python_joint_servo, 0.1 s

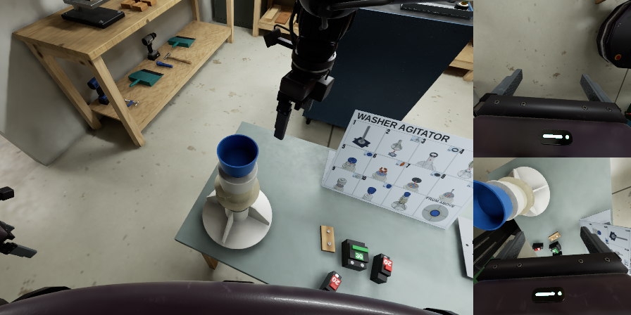R joints 134 23 -122 99 -71 38 109, 482 -103 1125, 0 0 -100, 80 -60 0, 105. L joints 98 103 -125 84 -63 1 42, 262 623 832, 0 0 -100, -50 -87 0, 110. Torso joints 763. Base. Camera 128 6 1464, 58 3 -81, 5 -100 0
right.servo_j([2.346, 0.396, -2.131, 1.736, -1.234, 0.657, 1.895])
right.gripper.move(0.105)
left.servo_j([1.716, 1.790, -2.179, 1.467, -1.100, 0.011, 0.737])
left.gripper.move(0.110)
torso.move(0.763)
base.move(0.000, 0.000, 0.000)

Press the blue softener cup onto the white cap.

right.servo_j([2.311, 0.427, -2.180, 1.718, -1.218, 0.613, 1.837])
left.servo_j([1.716, 1.790, -2.180, 1.466, -1.098, 0.012, 0.736])
